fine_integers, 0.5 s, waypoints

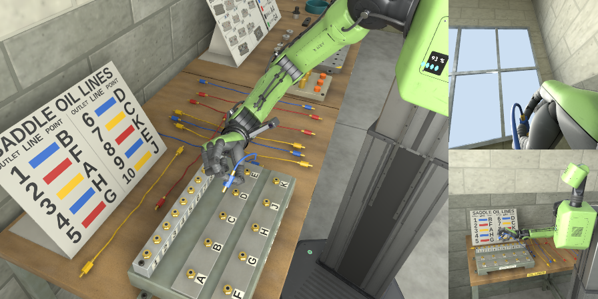R 475 -214 226, 65 69 -33, 66 -28 70, 3, tips 20 34 107, 19 58 108, 6 45 63, -10 43 56. Base. Camera 829 69 706, -58 -49 -65, -66 75 3
47464,-21397,22569,17334,18713,18126,258,1978,3372,10676,1853,5780,10784,638,4479,6294,-1026,4322,5579,0,0,0

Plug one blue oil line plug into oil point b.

50749,-22640,15446,24835,13900,15914,59,2090,5375,9454,2254,4015,9585,636,4477,6302,-1025,4320,5586,0,0,1
